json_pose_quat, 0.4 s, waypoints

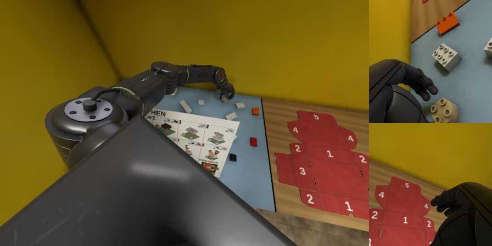R 462 -332 1263, 0 0 -100, 100 0 0, 81, tips 13 -10 103, 18 89 104, 3 90 105, -11 90 102, -24 88 86. L 649 181 875, 0 0 -100, -72 69 0, 38, tips 13 -14 105, 20 -64 105, 6 -65 105, -8 -34 56, -18 -33 50. Base. Head 40 61. Camera 104 42 1484, 36 31 -88, 65 -76 0
{"right": {"position": [0.462, -0.332, 1.263], "rotation": [0.001, -0.707, -0.707, 0.000], "gripper": 0.081, "thumb": [0.013, -0.010, 0.103], "index": [0.018, 0.089, 0.104], "middle": [0.003, 0.090, 0.105], "ring": [-0.011, 0.090, 0.102], "little": [-0.024, 0.088, 0.086]}, "left": {"position": [0.649, 0.181, 0.875], "rotation": [0.001, 0.392, -0.920, 0.001], "gripper": 0.038, "thumb": [0.013, -0.014, 0.105], "index": [0.020, -0.064, 0.105], "middle": [0.006, -0.065, 0.105], "ring": [-0.008, -0.034, 0.056], "little": [-0.018, -0.033, 0.050]}, "base": [0.000, 0.000, 0.000], "head": [0.705, 1.070]}

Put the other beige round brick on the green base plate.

{"left": {"position": [0.649, 0.182, 0.857], "rotation": [0.000, 0.393, -0.920, 0.001], "gripper": 0.025, "thumb": [0.013, -0.020, 0.105], "index": [0.020, -0.056, 0.105], "middle": [0.006, -0.056, 0.105]}, "base": [0.000, 0.000, -0.001], "head": [0.704, 1.069]}
